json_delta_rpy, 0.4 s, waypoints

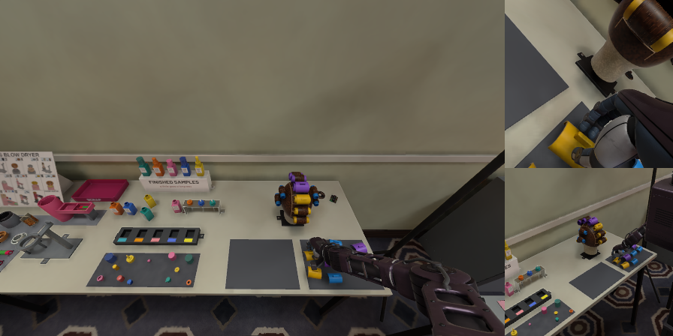R 464 -258 795, 0 0 -100, 99 16 0, 18, tips 13 24 104, 20 55 105, 5 55 105, -8 34 55, -18 33 50. Base. Head 0 42. Camera 135 -4 1579, 74 0 -67, -1 -100 0

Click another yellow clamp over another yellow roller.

{"arm": {"position": {"x": 0.1, "y": -0.1, "z": 0.4}, "rotation": {"roll": 0.0, "pitch": -0.1, "yaw": -0.1}, "grip": 0.10, "thumb": {"thumb_x": 0.0, "thumb_y": 5.0, "thumb_z": 0.0}, "index": {"index_x": 0.0, "index_y": -5.0, "index_z": 0.0}, "middle": {"middle_x": 0.0, "middle_y": -5.0, "middle_z": 0.0}, "ring": {"ring_x": 0.0, "ring_y": -0.2, "ring_z": -0.1}, "little": {"little_x": -0.3, "little_y": 0.6, "little_z": -0.6}}, "base": {"forward": -0.1, "left": 0.0, "turn_left": 0.0}}
